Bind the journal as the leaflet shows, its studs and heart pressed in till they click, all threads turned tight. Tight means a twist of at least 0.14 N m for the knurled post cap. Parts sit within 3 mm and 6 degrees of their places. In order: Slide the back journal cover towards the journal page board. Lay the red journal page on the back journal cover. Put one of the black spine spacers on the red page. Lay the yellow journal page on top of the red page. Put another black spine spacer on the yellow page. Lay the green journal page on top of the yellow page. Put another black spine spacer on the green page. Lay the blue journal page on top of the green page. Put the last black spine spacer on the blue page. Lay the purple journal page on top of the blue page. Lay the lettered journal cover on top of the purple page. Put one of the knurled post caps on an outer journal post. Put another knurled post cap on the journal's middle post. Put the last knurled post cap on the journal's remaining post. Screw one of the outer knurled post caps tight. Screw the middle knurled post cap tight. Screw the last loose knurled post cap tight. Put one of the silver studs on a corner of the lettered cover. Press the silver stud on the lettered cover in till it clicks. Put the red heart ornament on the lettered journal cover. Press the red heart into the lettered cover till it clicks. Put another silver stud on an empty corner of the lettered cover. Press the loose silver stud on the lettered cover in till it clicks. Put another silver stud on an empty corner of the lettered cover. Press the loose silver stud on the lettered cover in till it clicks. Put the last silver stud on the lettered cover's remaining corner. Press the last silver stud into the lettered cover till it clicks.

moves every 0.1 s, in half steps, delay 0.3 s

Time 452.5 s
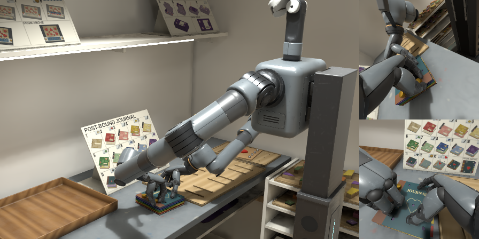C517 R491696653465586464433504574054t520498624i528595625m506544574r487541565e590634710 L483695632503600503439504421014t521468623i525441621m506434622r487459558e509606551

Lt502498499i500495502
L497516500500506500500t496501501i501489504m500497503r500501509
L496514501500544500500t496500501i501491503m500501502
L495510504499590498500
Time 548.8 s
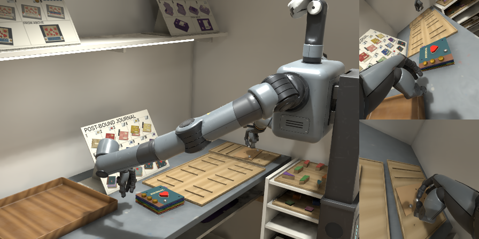C517 R592689777499600505484495599001t517532607i525555609m506544565r487541558e652571744 L456685629500600500464500407029t517476624i526430625m506430624r487460567e514609568

R438502409500486500500e452524506
R437500410500486500500e451526505
R438500409498486501500e446530501
R438500409498486501500e439528499
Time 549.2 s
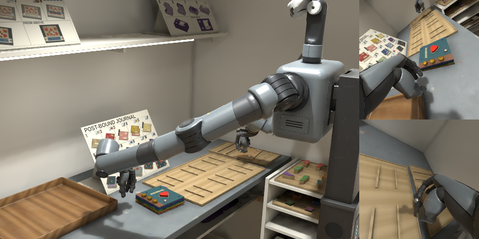C517 R577689755499600505472495596001t517532607i525555609m506544565r487541558e642577746 L455685629500600500464500407029t517476624i526430625m506430624r487460567e514608568

R438500409500486500500e434530495
R438500409500486500500e433534491
R438500409500486500500e429532486
R437500410500486500500
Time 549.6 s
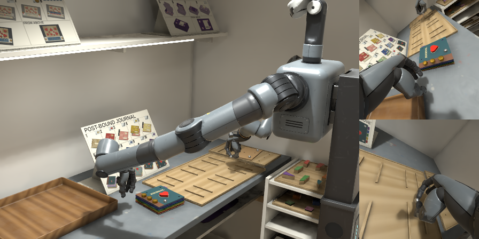C517 R563689735498600504462496592001t517532607i525555609m506544565r487541558e629583746 L455685629500600500464500407029t517476624i526430625m506430624r487460567e514609568

R438500412500486500500
R440500410500486500500e426532468
R438500409500486500500e425528464
R437500410500486500500e429528459
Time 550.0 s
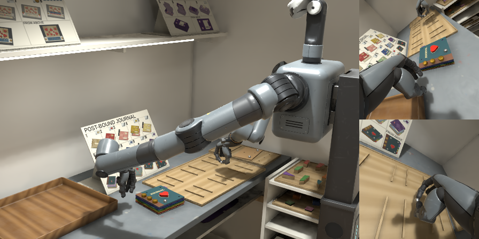C517 R549689715498600504453495588001t517532607i525555609m506544565r487541558e614591742 L455685629500600500464500407029t517476624i526430625m506430624r487460567e514609568

R438500409498486501500e432528454
R440500410500486500500e434524450
R438500409500486500500e436524446
R437498410500484500500e440522440
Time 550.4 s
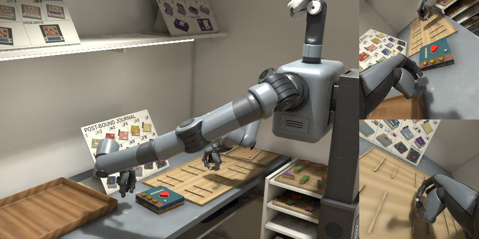C517 R537689698498600504445496583001t517532607i525555609m506544565r487541558e602595735 L455685629500600500464500407029t517476624i526430625m506430624r487460567e514608568

R437498410498484501500e444520437
R438500409498486501500e446516433
R440502410500486500500e450516427
R439500413500486500500e456514425
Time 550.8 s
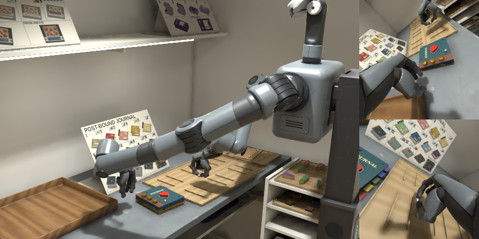C517 R524689678498600504436496577001t517532607i525555609m506544565r487541558e588600723 L455685629500600500464500407029t517476624i526430625m506430624r487460567e514609568

R449506426500488503500e466512433
R461514442500492503500e477512443
R475520464498494501500
R487520480
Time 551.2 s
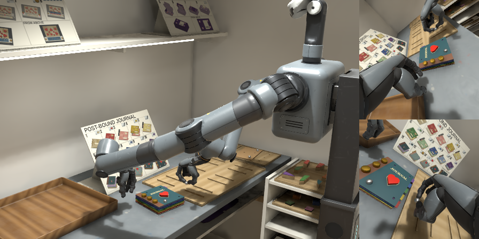C517 R509690657498600503428496569001t517532607i525555609m506544565r487541558e575604704 L455685629500600500464500407029t517476624i526430625m506430624r487460567e514608568

R495518494
R499514498
Rt501505499i500496498m500501500r500501500
hold
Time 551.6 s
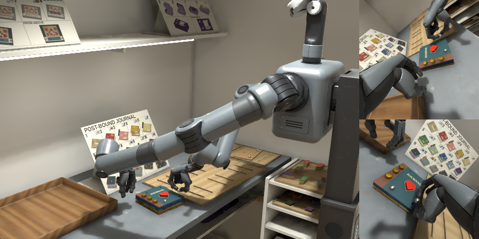C517 R504694649497600503425496567001t517532607i525555609m506544565r487541558e574607697 L455685629500600500464500407029t517476624i526430625m506430624r487460567e514609568

R501500502
hold
hold
hold
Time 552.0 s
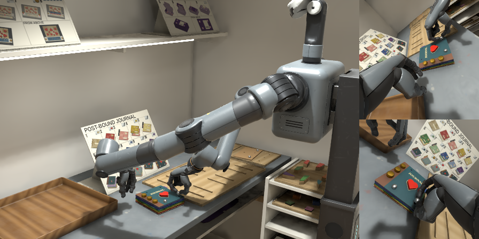C517 R504695649497600503425496567001t517532608i525555609m506545565r487542558e574608697 L455685629500600500464500407029t517476624i526430625m506430624r487460567e514609568

R503502500
R504504502
R504506502
R504508502
R503508500
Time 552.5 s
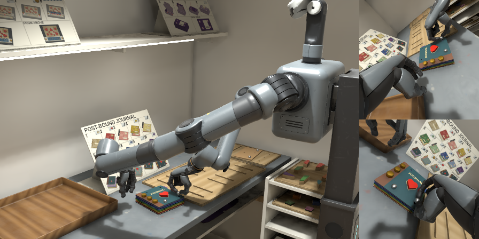C517 R504696650497600503425496567001t517532608i525555609m506545565r487542558e574608697 L455685629500600500464500407029t517476624i526430625m506430624r487460567e514609568

R501508502
R500506500
R500506500
hold
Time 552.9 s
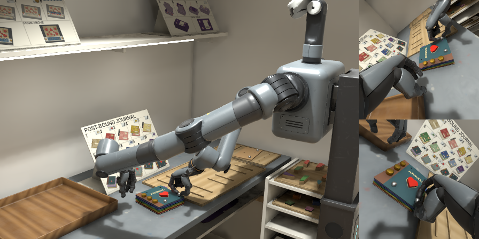C517 R505697650497600503425496567001t517532608i525555609m506545565r487542558e575609697 L455685629500600500464500407029t517476624i526430625m506430624r487460567e514609568

R500504500t501504499i500496499m500500501r500500501
R500506500t501504498
Ri500496498
Rt501505498
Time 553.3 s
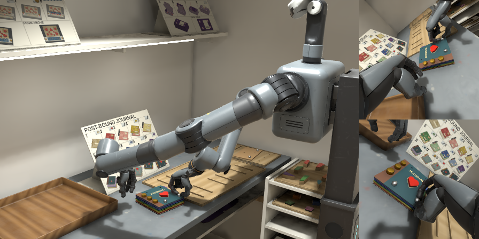C517 R505698650497600503425496567001t517532608i525555609m506545565r487542558e575609697 L456685629500600500464500407029t517476624i526430625m506430624r487460567e514609568

R500504500502500499500r500500499
Rm500500499
Rt501504499i500497499
Rt500501500i500499500m500499500r500500501
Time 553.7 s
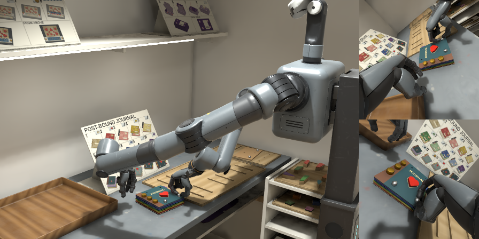C517 R505698650497600503425496567001t516532607i525555609m506545566r487542559e575609696 L456685629500600500464500407029t517476624i526430625m506430624r487460567e514609568

Rt500499500i500501500m500500501r500500501
Rt500498500
Rt500497500i500502500
Rt500497500i500503500
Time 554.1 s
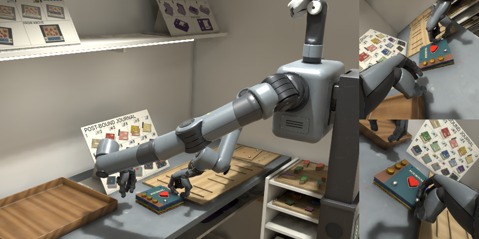C517 R505698650497600503425496567001t516532607i525555609m506545565r487542558e575609696 L456685629500600500464500407029t517476624i526430625m506430624r487460567e514609568

R502500499t501495500i501507500m500500501r500500501
Rt501497500i501507500m500499504r500499504
Rt501499500m500500505r500499505
Rt500502501i500502500m500500506r500499505
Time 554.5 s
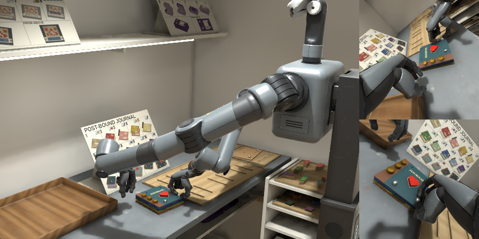C517 R505699650497600503425496567006t516529607i525558609m506545566r487542559e575610696 L455685629500600500464500407029t517476624i526430625m506430624r487460567e514609568

Rm500500505r500499504
R500496500t500502500
R501492502
R500486500
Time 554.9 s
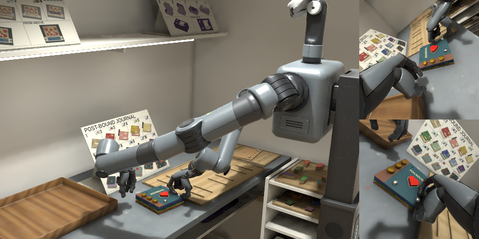C517 R505699650497600503425496567010t517527607i526564609m506544571r487541564e575610696 L455685629500600500464500407029t517476624i526430625m506430624r487460567e514609568

R500482500t501502500i500497500
R500484500t500504500i499495500
R502490496i499495500
Rt500503500i500495500
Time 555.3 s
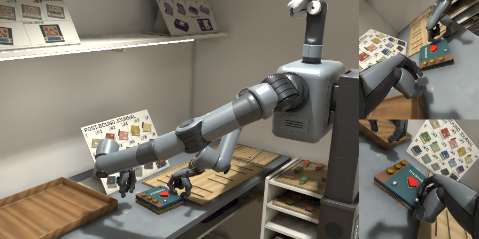C517 R505696650497600503425496566009t517529608i526564609m506544574r487540566e574608697 L455685629500600500464500407029t517476624i526430625m506430624r487460567e514609568

Ri499495500
R500502500t500502500i499495500
R500506500t500503500i499494500
R500510500t500504500i500495500
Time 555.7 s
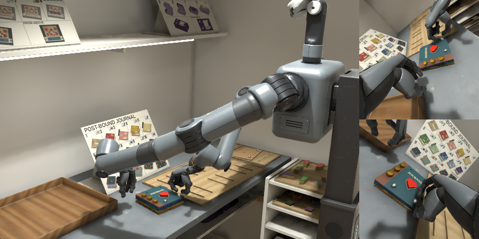C517 R505695649497600503425496567002t517533608i525558609m506544574r487540566e574608697 L455685629500600500464500407029t517476624i526430625m506430624r487460567e514609568

R500514500t500504500
R500514500t500504500e498500494
R501518502t500504500
R500524503
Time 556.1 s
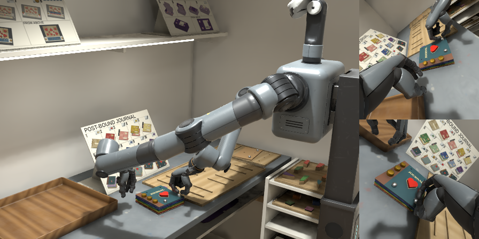C517 R505696649497600503425496567000t517536608i524551609m506544574r487540566e575609697 L455685629500600500464500407029t517476624i526430625m506430624r487460567e514609568

R500528503
R500530503t501503501
R500532503i500500501
Rt501498501i500501501
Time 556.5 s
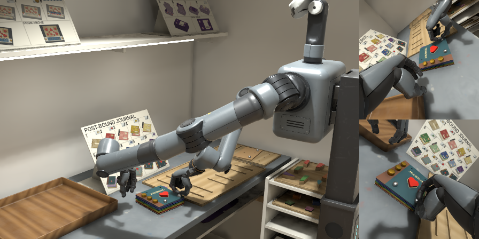C517 R505697649496600503425495566000t516537607i524550608m506544574r487540566e574609696 L456685629500600500464500407029t517476624i526430625m506430624r487460567e514609568

R500528503t501500500i500499500
R500516503t501497501i500503501
R501500502t501494503i501510503
R501482502t501491503i501515503
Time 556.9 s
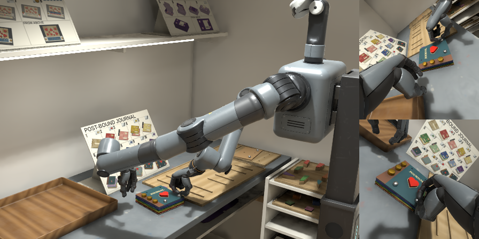C517 R505697649495600503425495566000t516537605i524551607m506544574r487540566e574609696 L456684629500600500464500407029t517476624i526430625m506430624r487460567e514609569

R500468503t500491502i501514502
R501468502
R503478500t500498500e495484506
R500488500
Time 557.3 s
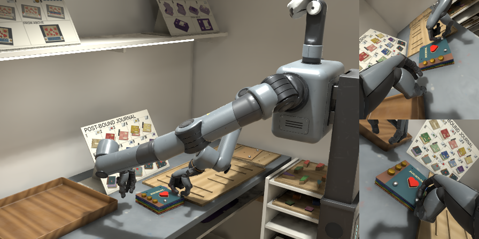C517 R505696649497600503425496566003t517532607i525559609m506544574r487540566e574609697 L455685629500600500464500407029t517476624i526430625m506430624r487460567e514609568

hold
Ri500499500
hold
hold
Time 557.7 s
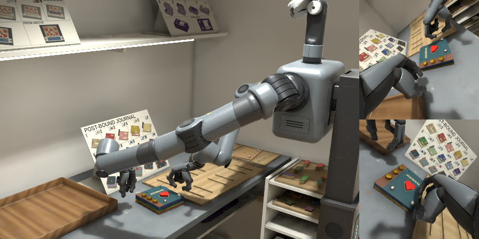C517 R505691649497600503425496566012t517527607i526566609m506544574r487540566e573605699 L455685629500600500464500407029t517476624i526430625m506430624r487460567e514609568

R504498505
R507494510
R518490527500502500500
R530490543500504500500
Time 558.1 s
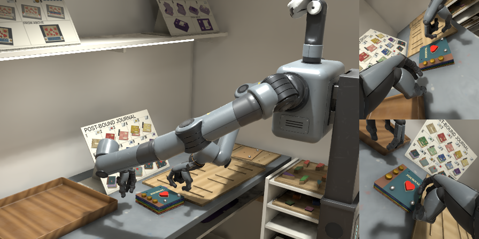C517 R505691649497600503425496567011t517527607i526565609m506544574r487540566e573605699 L455685629500600500464500407029t517476624i526430625m506430624r487460567e514609568

R543492563500506500500e526486561
R554494577500508500500e535482569
R560498585500510500500e546480573
R562500588500510500500e552480571
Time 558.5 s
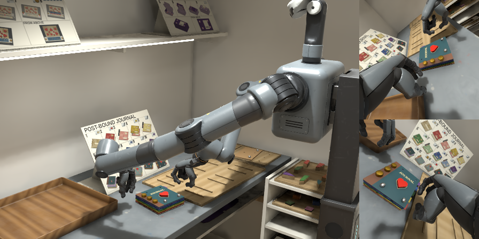C517 R510689656497600503427496568011t517527607i526565609m506544574r487540566e576604705 L455685629500600500464500407029t517476624i526430625m506430624r487460567e514609568

R562500591500510500500e556480568
R562502591499510498500e558476564
R562500588499510498500e562476558
R563500590502510499500e567474555
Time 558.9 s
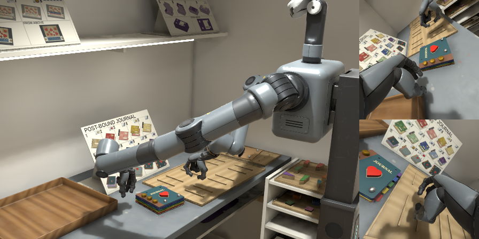C517 R524688678497600503432495574011t517527607i526565609m506544574r487540566e588599724 L455685629500600500464500407029t517476624i526430625m506430624r487460567e514608569

R563500590502510499500e569472548
R562500591500510500500e570468542
R562500591500510500500e573470537
R562500591502510499500e575468533
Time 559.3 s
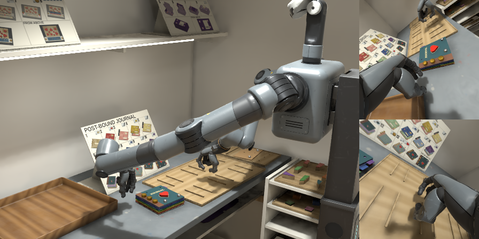C517 R538688697497600504438496578011t517527607i526565609m506544574r487540566e603593736 L455685629500600500464500407029t517476624i526430625m506430624r487460567e514609568

R562500588500510500500e575468526
R560500590500510500500e576468520
R560502590500510500500e572464516
R562500591500510500500
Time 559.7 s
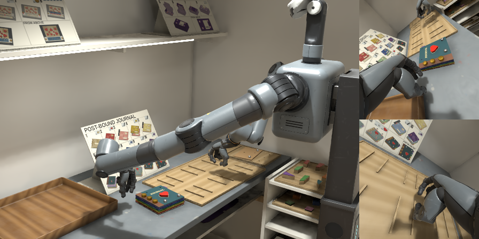C517 R550688715497600504443495582011t517527607i526565609m506544574r487540566e615588742 L455685629500600500464500407029t517476624i526430625m506430624r487460567e514609568

R560500590500510500500
R563500590500510500500
R562500591500508500500e559466498
R562500591500508500500e551468494
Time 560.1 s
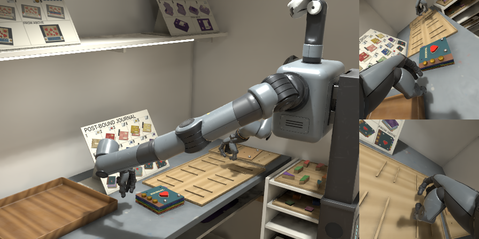C517 R565688737498600504450496587011t517527607i526565609m506544574r487540566e635579746 L455685629500600500464500407029t517476624i526430625m506430624r487460567e514609569

R560500590500510500500e547476492
R560500590502510499500e544478492
R560500590500510500500e538480491
R561502587500510500500e531486491
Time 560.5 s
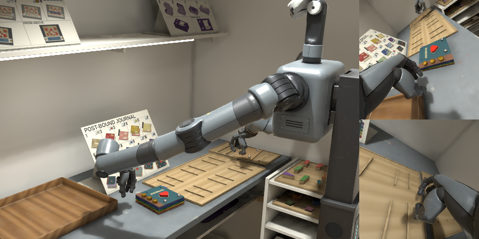C517 R576688754498600504455496589011t517527607i526565609m506544574r487540566e644574746 L456685629500600500464500407029t517476624i526430625m506430624r487460567e514609568

R552506576500508500500
R541512561500506500500
R527516539500504500500
R515516524502504499500
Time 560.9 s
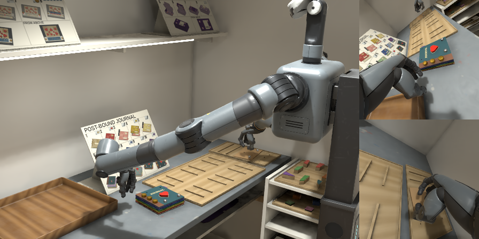C517 R591689775498600504462496592011t517527607i526565609m506544574r487540566e654570744 L456685629500600500464500407029t517476624i526430625m506430624r487460567e514609568

R507514510
R502510503
R500506500
hold
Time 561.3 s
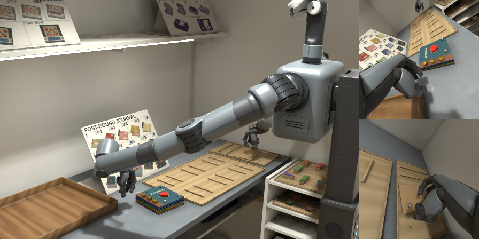C517 R595692781499600504465496593011t517527607i526565609m506544574r487540566e654571744 L455685629500600500464500407029t517476624i526430625m506430624r487460567e514609568

hold
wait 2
R500506500
R500514500
R502524499498500501500
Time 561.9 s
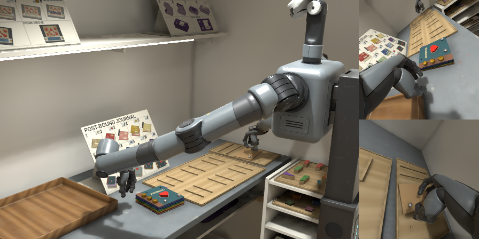C517 R595693781499600504465496593011t517527607i526565609m506544574r487540566e653572744 L455685629500600500464500407029t517476624i526430625m506430624r487460567e514609568

R500532497
R502534499
R500530497
R502524499
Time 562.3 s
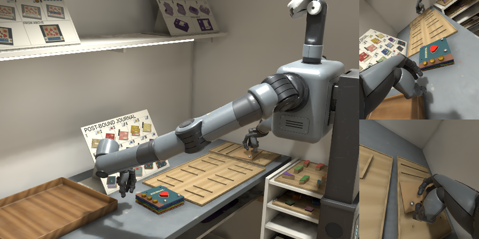C517 R595698781499600504465496593011t517527607i526565609m506544574r487540566e652576744 L455685629500600500464500407029t517476624i526430625m506430624r487460567e514609568

R500518500
R500512500
R500508500
hold
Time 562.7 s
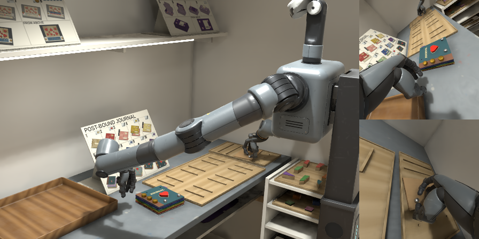C517 R595703781499600504465496593011t517527607i526565609m506544574r487540566e650580745 L455685629500600500464500407029t517476624i526430625m506430624r487460567e514609568

hold
Rt500502501i500498500
Rt500504501i499495500
hold
Ri499495500
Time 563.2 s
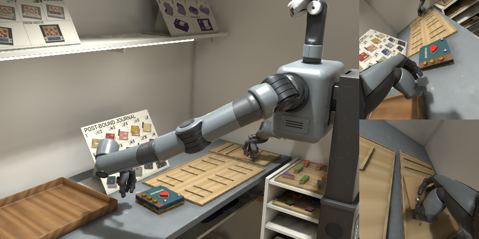C517 R595704780498600504464496593011t517527607i526565609m506544574r487540566e649580745 L455685629500600500464500407029t517476624i526430625m506430624r487460567e514609568

Rt500502500i499495500
Rt500502500
Rt500502500i500500501
Rt500503501i500501500
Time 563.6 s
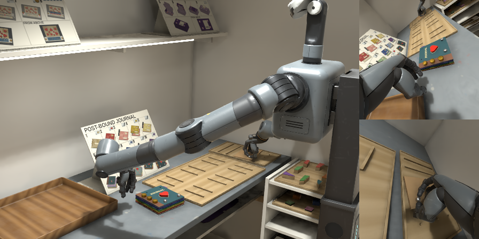C517 R595704780498600504464496593005t517530607i525560609m506544574r487540566e649580745 L456685629500600500464500407029t517476624i526430625m506430624r487460567e514609568

Rt501500500i500498499
Rt501501499i500496498m500500497r500500497
Ri500495498
Rt500503500m500500497r500500497
Rm500500497r500500497
Rm500500497r500500497
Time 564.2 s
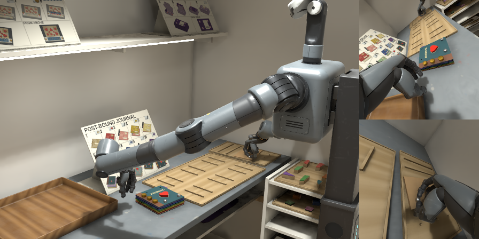C517 R595704781498600504464496593002t517531606i525557608m506544573r487541565e649581745 L455685629500600500464500407029t517476624i526430625m506430624r487460567e514609568

Ri500496499m500500497r500500497
hold
Rm500500497r500501498
hold
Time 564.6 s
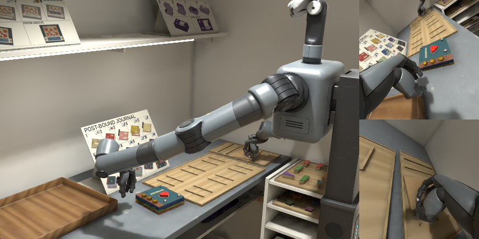C517 R595704781498600504464496593002t517532607i525556608m506544570r487541561e649581745 L455685629500600500464500407029t517476624i526430625m506430624r487460567e514609568

hold
R501502502
R501498502 L501500502
R500490500 L503502500
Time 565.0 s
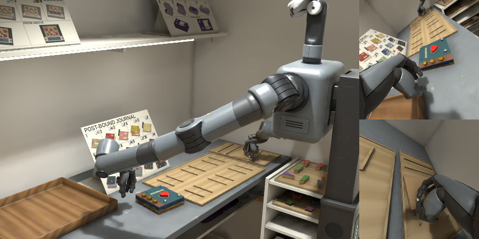C517 R595704781498600504464496593002t517532607i525556609m506544566r487541559e649581745 L455685629500600500464500407029t517476624i526430625m506430624r487460567e514609568

R500478500t501505498i500496498m500500499r500501499 L503502500
R499460498 L503500500
R495448494500498500500
R484446482500496500500 L502500499
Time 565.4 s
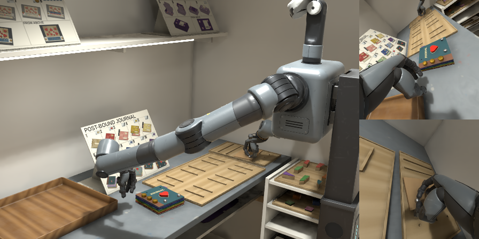C517 R595703781499600504465496593001t517532608i525555609m506544566r487542559e650580745 L456685629500600500464500407029t517476624i526430625m506430624r487460567e514609568

R471454469500492500500
R452468453500488500500
R439484439500486500500
R430494430500484500500
